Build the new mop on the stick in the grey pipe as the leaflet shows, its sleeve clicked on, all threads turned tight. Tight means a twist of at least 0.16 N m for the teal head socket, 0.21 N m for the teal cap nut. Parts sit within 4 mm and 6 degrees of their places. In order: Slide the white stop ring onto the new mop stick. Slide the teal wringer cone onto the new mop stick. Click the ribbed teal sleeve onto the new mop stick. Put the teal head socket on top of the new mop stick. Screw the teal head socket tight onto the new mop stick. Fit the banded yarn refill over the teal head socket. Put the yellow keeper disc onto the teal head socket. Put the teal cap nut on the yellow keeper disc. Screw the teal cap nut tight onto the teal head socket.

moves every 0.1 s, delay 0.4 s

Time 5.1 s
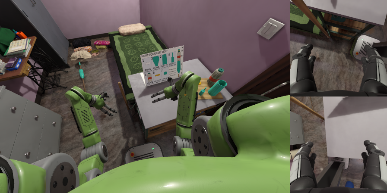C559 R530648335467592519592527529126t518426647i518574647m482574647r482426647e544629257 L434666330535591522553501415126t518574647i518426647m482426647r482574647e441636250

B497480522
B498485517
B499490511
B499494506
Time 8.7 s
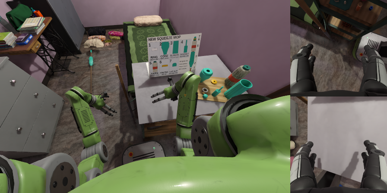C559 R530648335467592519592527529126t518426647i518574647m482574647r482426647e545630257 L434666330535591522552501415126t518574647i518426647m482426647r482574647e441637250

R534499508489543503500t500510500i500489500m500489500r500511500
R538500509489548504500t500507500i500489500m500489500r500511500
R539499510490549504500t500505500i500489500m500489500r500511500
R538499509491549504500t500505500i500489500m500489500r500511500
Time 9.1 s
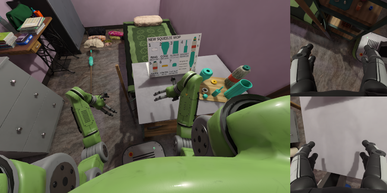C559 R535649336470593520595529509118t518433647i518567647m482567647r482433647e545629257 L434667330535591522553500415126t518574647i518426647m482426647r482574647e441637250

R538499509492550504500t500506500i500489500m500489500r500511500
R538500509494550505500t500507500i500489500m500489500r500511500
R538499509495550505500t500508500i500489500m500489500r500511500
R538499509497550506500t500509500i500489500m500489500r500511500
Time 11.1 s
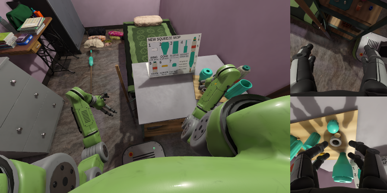C559 R614649357519592535407505537052t518466646i518534647m482534647r482466647e565638285 L434667329535591522552501415126t518574647i518426647m482426647r482574647e441638250

R499499498
R499500499
R499506502
R499512506
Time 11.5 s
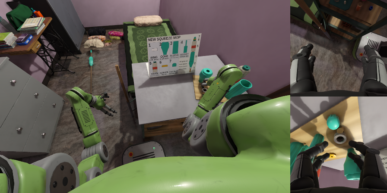C559 R618649358522591536415500553052t518466646i518534647m482534647r482466647e567638286 L434667329535591522552501415126t518574647i518426647m482426647r482574647e441638250

R500516507
R502516507t500503500i500497500m500497500r500503500
R502514506t500505500i500495500m500495500r500505500
R502512504
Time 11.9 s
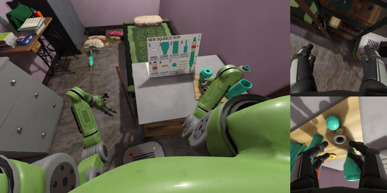C559 R617651359522591536415500553052t518466646i518534647m482534647r482466647e567638286 L434667329535591522552501415126t518574647i518426647m482426647r482574647e441638250

R501506502t500505500i500495500m500495500r500505500
R500502500t500505500i500495500m500495500r500505500
Rt500505500i500495500m500495500r500505500
Rt500499500i500499500m500495500r500505500
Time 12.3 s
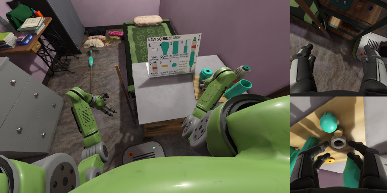C559 R618657362522591536415500553046t518469647i518531647m482531647r482469647e566639285 L434667329535591522552501415126t518574647i518426647m482426647r482574647e441638250

Rt500499500m500495500r500505500
Rm500495500r500505500
Rm500495500r500505500
Rm500495500r500505500
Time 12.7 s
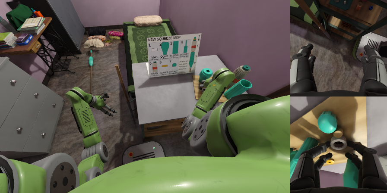C559 R619658362522591536415500553038t518474647i518528647m482525647r482474647e566639285 L434667329535591522552501415126t518574647i518426647m482426647r482574647e441638250

Rm500495500r500505500
Rm500495500r500505500
Rm500495500r500505500
Rm500495500r500505500
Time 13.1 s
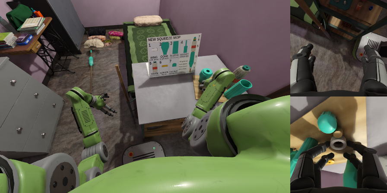C559 R619658362522591536415500553040t518472647i518528647m482520647r482480647e565639285 L434667329535591522552501415126t518574647i518426647m482426647r482574647e441638250

Rm500495500r500505500
Rm500495500r500505500
Rm500495500r500505500
Rm500495500r500505500
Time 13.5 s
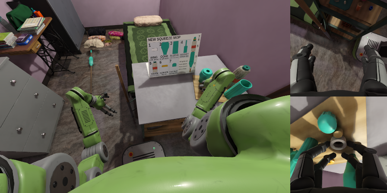C559 R619658362522591536415500553040t518472647i518528647m482514647r482486647e565639285 L434667329535591522552501415126t518574647i518426647m482426647r482574647e441638250

Rt500501500m500497500
Rt500505499i500492498m500494497r500506497
Rt500510497i500486496m500489494r500511494
Rt500513496i500482494m500485491r500515491
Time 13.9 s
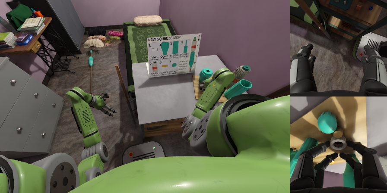C559 R619658362522591536415500553040t518472647i518528647m482509647r482491647e565639285 L434667329535591522552501415126t518574647i518426647m482426647r482574647e441638250

Ri500483495
Ri500483495m500486493r500514493
R499498498
hold
R499498498
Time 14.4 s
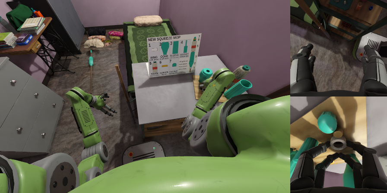C559 R619658362522591536415500553036t518474646i518526646m482506646r482494646e565639285 L434667329535591522552501415126t518574647i518426647m482426647r482574647e441638250

hold
hold
R497487494
R492474487
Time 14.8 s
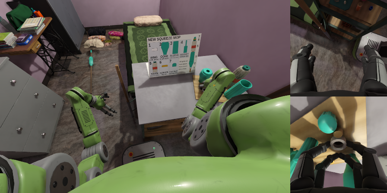C559 R618658362523591536415500553036t518474646i518526646m482506645r482495645e565639285 L434667329535591522552501415126t518574647i518426647m482426647r482574647e441638250

R484464477
R474463470500499500500
R461465476500496500500
R449469488499494500500
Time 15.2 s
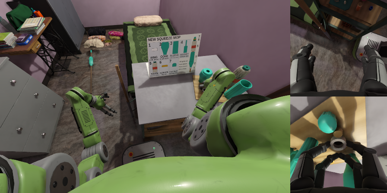C559 R618658362522591536415500553036t518474646i518525646m482506645r482495645e565639285 L434667329535591522552501415126t518574647i518426647m482426647r482574647e441638249

R441475501499492500500
R437480508499490501500
R435482511500489501500
R436482511500490501500
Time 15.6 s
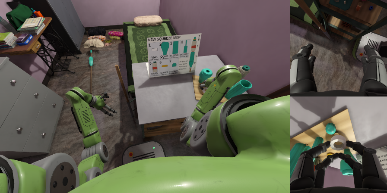C559 R608643352522590537414500551035t518474646i518525646m482506645r482495645e563639283 L434667329535591522552501415126t518574647i518426647m482426647r482574647e441638250

R436482511500490500500e480478496 Le500501500
R436482512500489500500
R436482512500489501500
R436483512500490501500
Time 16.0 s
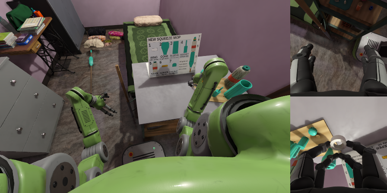C559 R587635354518591538409501541035t518474646i518525646m482506645r482495645e554633280 L434667329535591522552500415126t518574647i518426647m482426647r482574647e441638250

R436482512501490501500
R437482511501489501500
R437481511500489501500
R437482511500489501500
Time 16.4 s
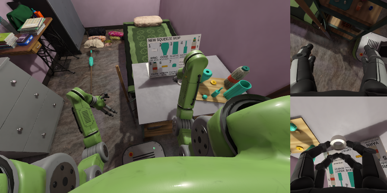C559 R557628360512591540404501526035t518474646i518525646m482506645r482495645e546626281 L434668330535591522552501415126t518574647i518426647m482426647r482574647e441639250

R437482512501490501500
R437482512501490501500
R437482512500489501500
R437482512500489501500
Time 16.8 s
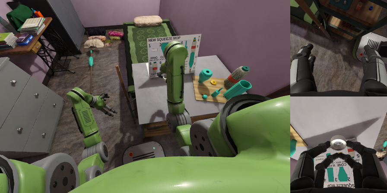C559 R531621365506591541401501512035t518474646i518525646m482506645r482495645e539618286 L434668329535591522552501415126t518574647i518426647m482426647r482574647e441639250

R437481512501490501500
R437481512501490501500
R437481512501489501500
R438482512501489501500
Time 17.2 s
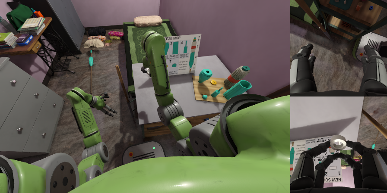C559 R505614370500591542400501498035t518474646i518525646m482506645r482495645e528611294 L434668329535591522553501415126t518574647i518426647m482426647r482574647e441639250

R440482512501490501500
R444483511501491501500
R455485509501492501500
R469489506501494501500
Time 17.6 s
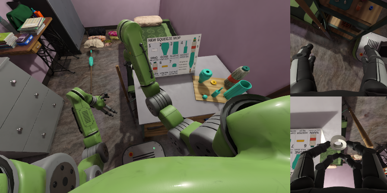C559 R482608374495591541401501486035t518474646i518525646m482506645r482495645e514603303 L434668329535591522553501415126t518574647i518426647m482426647r482574647e442639250

R485494503
hold
hold
R503499500
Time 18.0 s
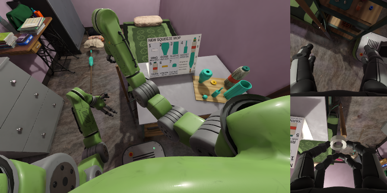C559 R456601379489591540404501472035t518474646i518525646m482506645r482495645e500594309 L435668329535591522553501415126t518574647i518426647m482426647r482574647e442639249

hold
hold
R502499500
R503499500
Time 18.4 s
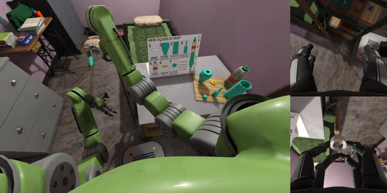C559 R451599380488591541405501469035t518474646i518525646m482506645r482495645e498592310 L435668329535591522552501415126t518574647i518426647m482426647r482574647e442639249

R503499500
hold
hold
hold
R501509499498500500500 Le499506504
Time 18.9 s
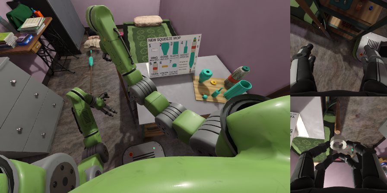C559 R452599381488591541405501469035t518474646i518525646m482506645r482495645e498592310 L435668329535591522552500415126t518574647i518426647m482426647r482574647e442639249

R501519500496500499500
R502524501496500499500
R501519501497500500500
R502518499
R502516498500500500500
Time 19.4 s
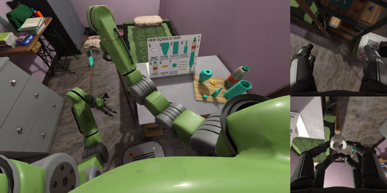C559 R452599381487591541405501469035t518474646i518525646m482506645r482495645e498593311 L435668329535591522552500415126t518574647i518426647m482426647r482574647e442639250

R502516497504499501500
R501517497507500502500
R502519497510500503500
R502520497513500504500
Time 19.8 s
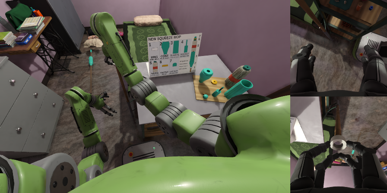C559 R452608381488593535405500469035t518474646i518525646m482506645r482495645e499595311 L435666329535591522552501415126t518574647i518426647m482426647r482574647e441638250

R502522496514500505500
R502525496514500505500
R502535497509500503500
R502547498
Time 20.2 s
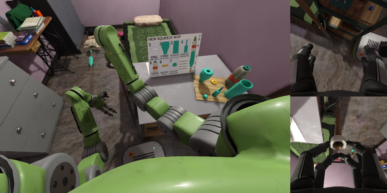C559 R452615381486589543405500469035t518474646i518525646m482506645r482495645e501605307 L435666329535591522552500415126t518574647i518426647m482426647r482574647e441638250

R501553499
R501555499
R501554499
R502554499
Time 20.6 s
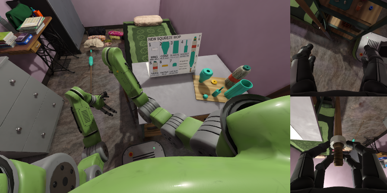C559 R452626380481579558405500469035t518474646i518525646m482506645r482495645e507621298 L434666329535591522552501415126t518574647i518426647m482426647r482574647e441638250

R502554499
R502555499
R501555499
R501554500
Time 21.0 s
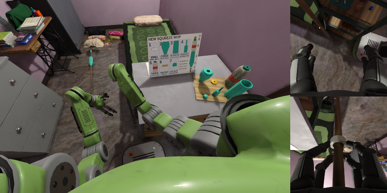C559 R452648380481579558405500469035t518474646i518525646m482506645r482495645e512629292 L435666329535591522552500415126t518574647i518426647m482426647r482574647e441638250

R501554500
R502554499
R502553499
R502551499
